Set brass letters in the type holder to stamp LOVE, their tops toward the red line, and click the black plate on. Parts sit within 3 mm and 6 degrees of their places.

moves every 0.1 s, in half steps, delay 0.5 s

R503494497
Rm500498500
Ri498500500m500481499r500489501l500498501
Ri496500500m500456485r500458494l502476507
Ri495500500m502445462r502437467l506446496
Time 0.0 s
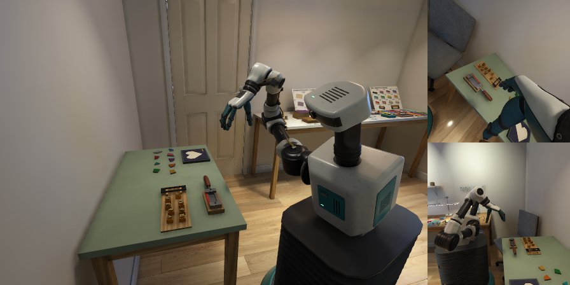C521 R523555446500600500413500450096t515488623i521606624m504606625r487607622l472604602e574563507

Rm502459456r503450448l507439468
Ri498500500m502483469l505462455
Rl501489465
Rm500499494l500500486
Rt500501500i500499500m500500496r500501495l500501494
Rt500512501i500489501
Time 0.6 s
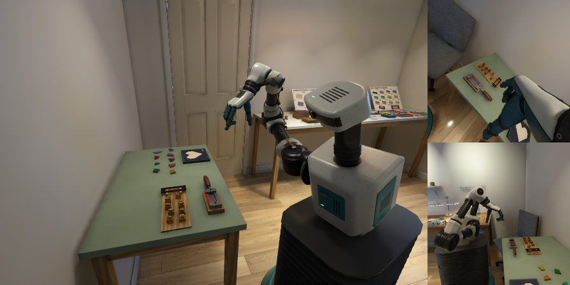C521 R522555446500600500413500450073t515488623i516605624m505547591r489543590l477549597e574563507

R504492498t500514501i500488501
R504490498t500515501i500485501r500500499
Rt500513500i500486500
Rt500513500i500487500
Rt500513500i500488500
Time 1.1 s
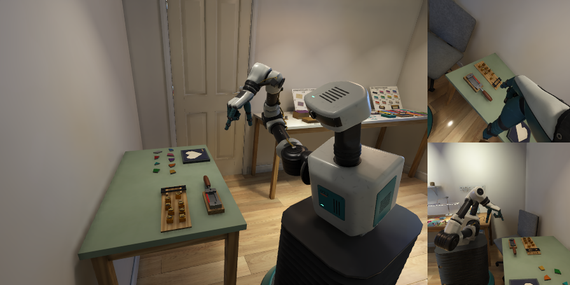C521 R522555446500600500413500450061t515495624i516598625m506544575r490541567l478539560e574563507

Rt500511500i500488500
Rt500509500i500488500
Rt500509500i500488500
R505492497t500509500i500495500e490502502
R507484498t500509500i500495500e489498504
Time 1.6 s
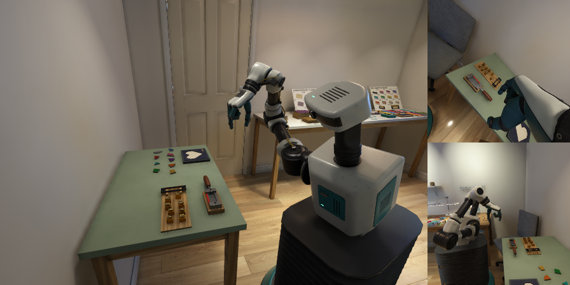C521 R523554446500600500413500450030t515516624i516577625m506544575r490540566l478539560e576561506

R507472498t500505498i500492498m500500499r500500499l500500499e484490507
R506462500499500502500t502520493i503476492m500500497r500500497l501500498e474482509
R506454500t501508498i501492498m500500499r500500499l500500499e470472511
R505446497t501517495i502488495m500500498r500500498l500501498e485456508
R505438497502500501500t499493502i498509503m500500501r500500501l500500501e509434508
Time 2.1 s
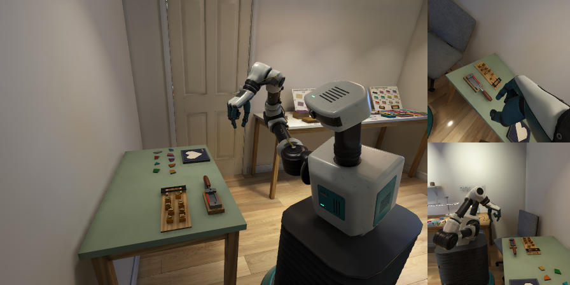C521 R523553446500600500413500450012t515528625i516565626m506544574r490540566l478539560e576561507

R505436497t499491503i498511503m500500502r500500502e512432507
R505440497m500500502e498442509
R504442498499500502500e481456510
R507442498497500503500e489458509
R513440500499500504500e494464510
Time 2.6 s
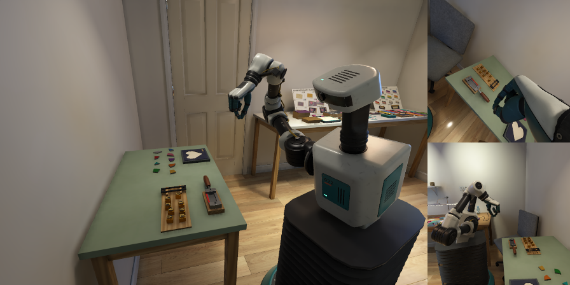C521 R523543447499600499413499450000t516540622i517552622m506544572r490540564l478539558e576550509

R520434504498500506500e498462512
R525428508496500507500e508460512
R524430509496500507500e507464511
R524430509496500507500e517458511
R522434505498500506500e511460509
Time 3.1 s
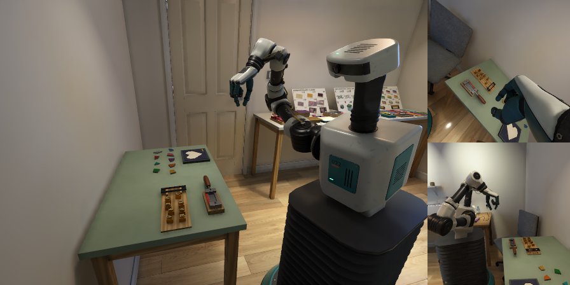C521 R525529448498600499413497450007t515531624i515562625m506544574r490540566l479539559e578536511

R522432505498500506500e512456510
R522436505496500505500e488470511
R520436507496500505500e497466510
R516440506496500505500e492468509
R504448498500500503500e490460505
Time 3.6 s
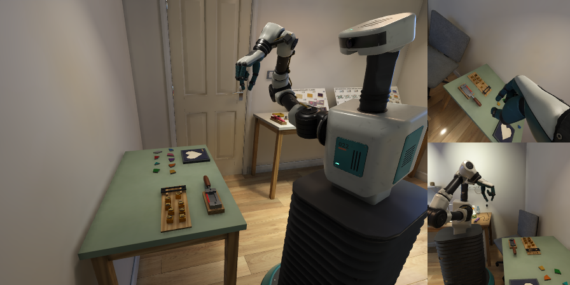C521 R530514451492600496414491451007t515531624i515562625m506544574r490540566l479539559e583525513

R471468476506500492500e480436499
R440490460510500482500e460422492
R438498458511500481500e455424491
R459486471507500488500e468438494
R482466485e484448500
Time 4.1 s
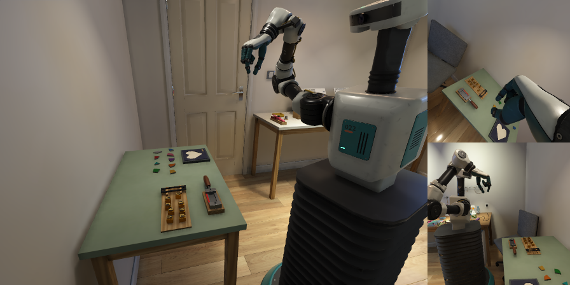C521 R534500453488599493414486451007t515531624i515562625m506544574r490540566l479539559e585515515

R496454492e490454502
R501452493500500500500e485464503
R500452494e482464503
R498456493e466478503
R496462492e420516498
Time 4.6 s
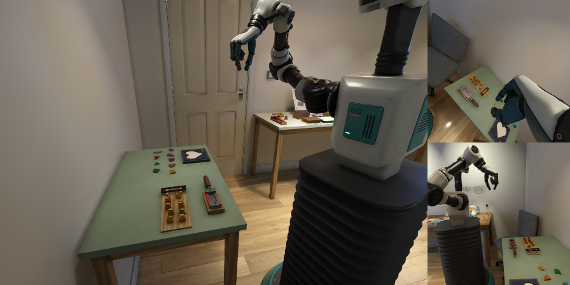C521 R523497447499600500413499450007t515531624i515562625m506544574r490540566l479539559e580497514

R496472492e433518496
R495482493e466506497
R500492494501500498500e500494500
hold
hold
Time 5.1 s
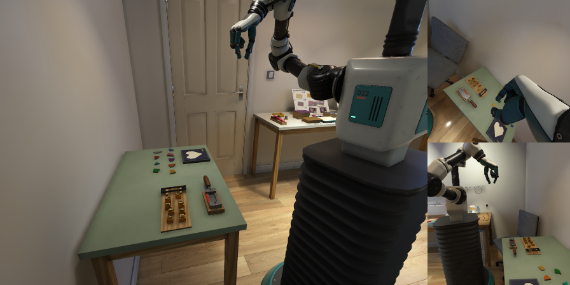C521 R524488447499600500413499450007t515531624i515562625m506544574r490540566l479539559e575490515

hold
hold
hold
R497492495
R491492492499500502500
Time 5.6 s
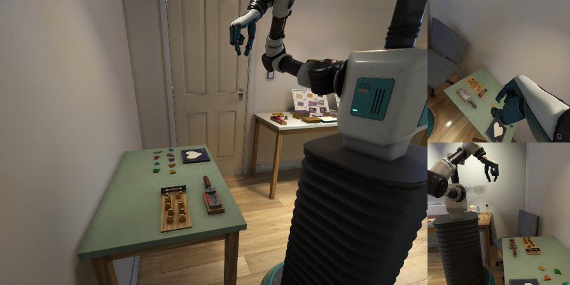C521 R523486447500600500413500450007t515531624i515562625m506544574r490540566l479539559e571490514

R482492487496498502500
R470490483495498503500e468516491
R459490481492496504500e472512492
R451490477490496505500e463518487
R442494472488496505500e447530482
R431496470486496507500e443536478
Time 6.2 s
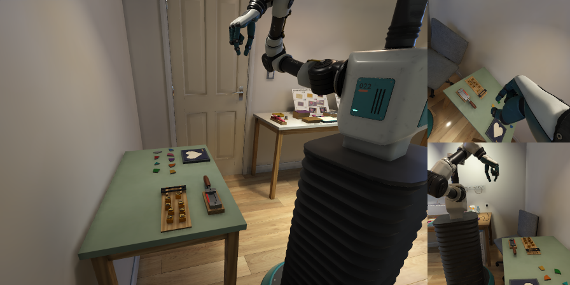C521 R521486446499600498414498450007t515531624i515562625m506544574r490540566l479539559e568491514

R422500468484496507500e438542474
R413506466484496507500e435550469
R409514465482498506500e436556464
R403524463482500506500e438562458
R400536460481504504500e442568454
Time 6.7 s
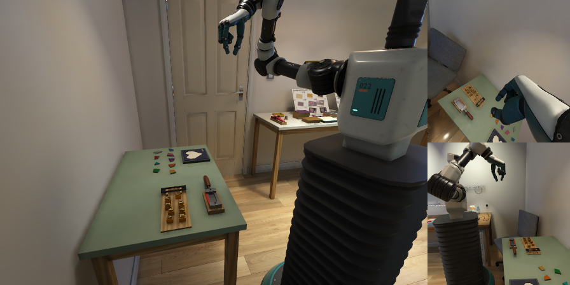C521 R509486442496599490415491448007t515531624i515562625m506544574r490540566l479539559e559496510

R397546460482506503500e448572451
R397560460483506501500e454578446
R397576460484508500500
R403592460486510498500
R410608461488512498500
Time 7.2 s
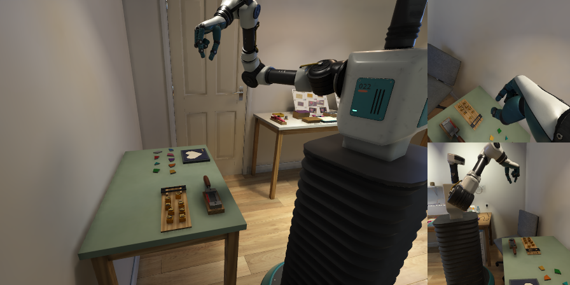C521 R487492433492596474417479449007t515531624i515562625m506544574r490540566l479539559e543511500

R420618461491514495500
R431630460494514495500
R443640459496514492500
R457646461499512492500
R470648461502512491500
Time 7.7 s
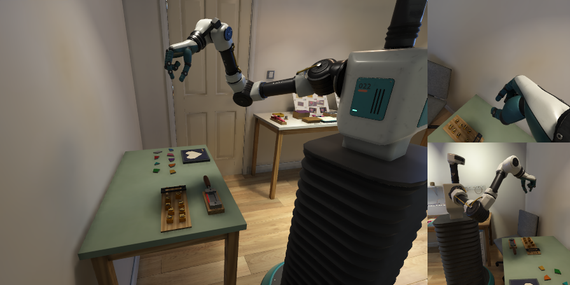C521 R462512424491592462413475458007t515531624i515562625m506544574r490540566l479539559e533532485

R483646462505512491500
R497644461505512491500
R507636461506510490500
R516624466508506491500
R520614467508504491500
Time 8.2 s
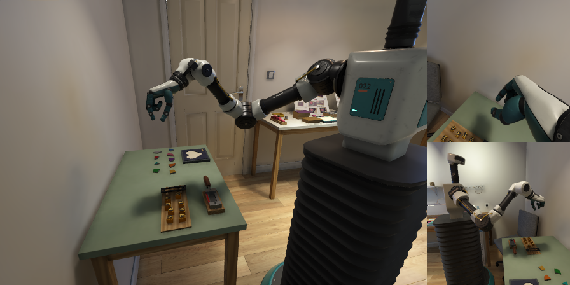C521 R449546414494592461407480468007t515531624i515562625m506544574r490540566l479539559e534554468

R523600472506504492500
R525586474506504492500
R524570478508502494500
R521554481507502495500
R517538486
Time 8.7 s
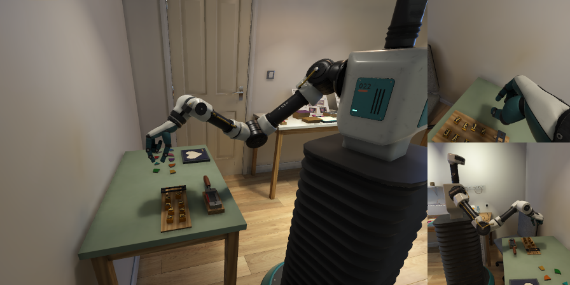C521 R450579406500594466404490473007t515531624i515562625m506544574r490540566l479539559e543569453

R512522492501500498500
R508508496
hold
hold
hold
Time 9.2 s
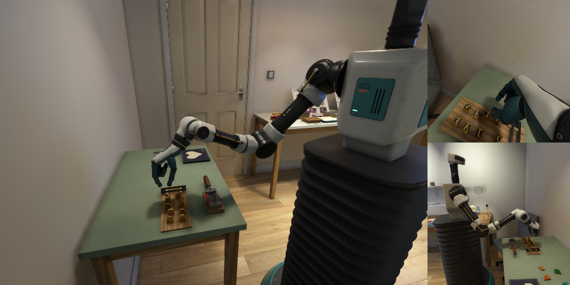C521 R455597401504595470403496475007t515531624i515562625m506544574r490540566l479539559e550576446

hold
hold
R504492498
hold
R504492498
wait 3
R501506498500502500500
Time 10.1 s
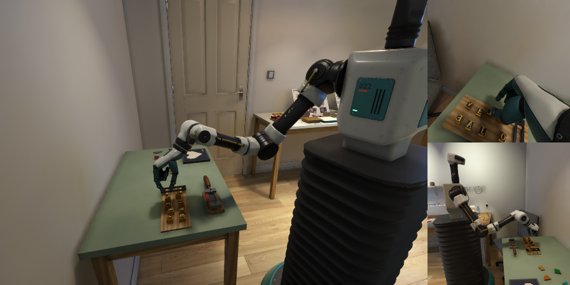C521 R456598401504595471403496475007t515531624i515562625m506544574r490540566l479539559e550576446

R501516498
R503524500
R502526501502502501500
R502530501
R503534500
R503538500
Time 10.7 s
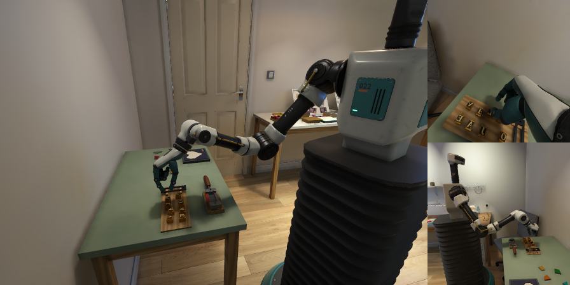C521 R456599400504595470403497476007t515531624i515562625m506544574r490540566l479539559e551577445

R501538498
R501532498
R503522500
R503516500
R503514500
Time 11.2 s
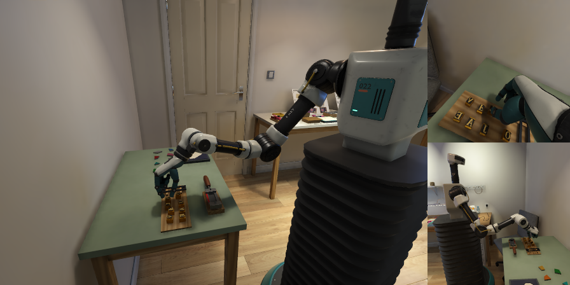C521 R455608401504596471403496476007t515531624i515562625m506544574r490540566l479539559e553578444

R503510500
hold
hold
hold
R503498500i500497501
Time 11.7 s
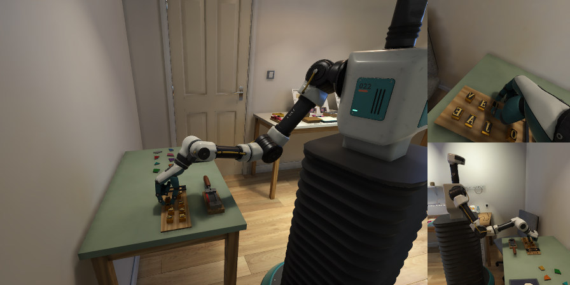C521 R455615401504596471403497476007t515531624i515562625m506544574r490540566l479539559e554579443

R501500498
Rt500501500i500499500
R504502498t500507498i500497498m500500499r500500499
Rt501510498i501495498m500500497r500500497l500501498
R504498498i501494498l501500497
R503484500t500508498m500500497r500500497l501500497
R503468500t500507498m500500497r500500497l500501498
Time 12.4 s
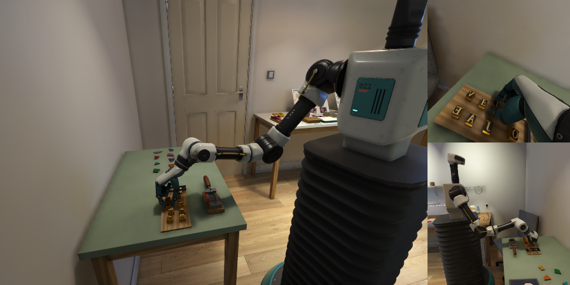C521 R455615401503596471403496476007t515530625i515560626m506544574r490540566l479539559e554579443

R507452501t500507498i501492498m500500497
R519446505t500508498i501491497m500500497r500501498l500501498
R550456518t501505499i501494498m500500497r500501498l500501498
R582472530t501506498i501493498m500500497r500501498l500501498
R607488541t501508498i501493498m500500497r499501497l500501498
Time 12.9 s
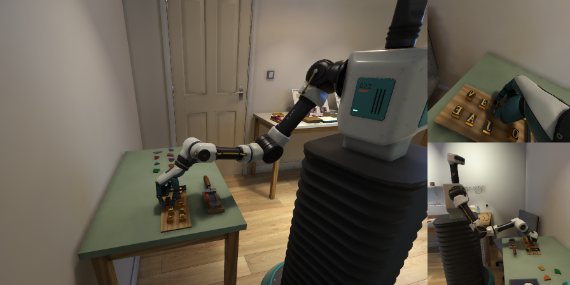C521 R456614401504596471403497476004t515533624i516560625m506544571r490540563l479539556e554579444

R614494544t501510497i501491497m500500497l500501498
R619498545t501511497i502490497r500501498
R614498541t501512496i502488496m500501498r500501498l500500499
R597498534t501514496i502487496l500500499
R573496525
